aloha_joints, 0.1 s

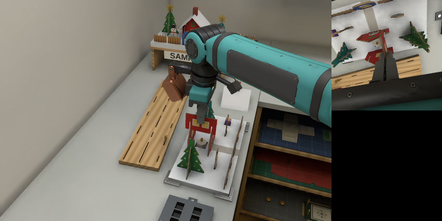R joints 9 -22 119 0 83 -38, 425 -56 966, 0 0 -100, -50 87 0, 2. Camera -29 444 1497, 62 -51 -60, -64 -77 -1
[0.153, -0.389, 2.074, 0.001, 1.453, -0.671, 0.02]

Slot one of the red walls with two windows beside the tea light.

[0.152, -0.388, 2.093, 0.001, 1.433, -0.670, 0.00]
